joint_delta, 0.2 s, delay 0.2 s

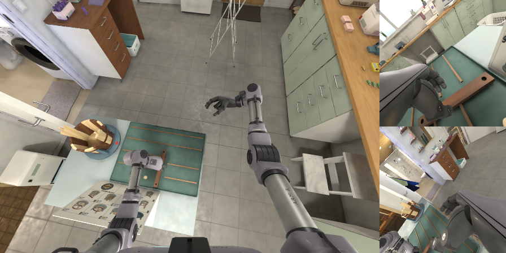R joints 41 7 49 67 -91 7, 576 -119 329, -55 78 -31, 82 43 -37, 64, tips 14 7 124, 24 86 125, 5 86 126, -11 40 66, -27 38 59. L joints -7 4 86 41 -87 -105, 289 204 70, 0 0 -100, 17 98 0, 39, tips 15 -20 124, 23 -74 126, 5 -74 125, -11 -40 66, -27 -38 60. Torso joints 712. Base. Head 0 69. Camera 216 0 999, 36 0 -93, 0 -100 0

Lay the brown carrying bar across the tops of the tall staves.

R500500500500500500501t500500500i500500500m500500500r500500500l500500500 L510499469499512486501t500500500i500500500m500500500r500501500l500500500 B500500500
